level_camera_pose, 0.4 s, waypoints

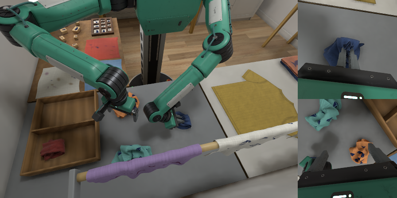R -94 527 250, 0 100 0, -93 0 36, 107. L 192 680 292, 76 64 11, 14 0 -99, 8. Base. Camera 719, 2 85 52, 100 -3 0
R476632313500600500407500536107 L548670323576564511514500401008 B500500500

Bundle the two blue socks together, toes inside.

L547670323575565511514500401055
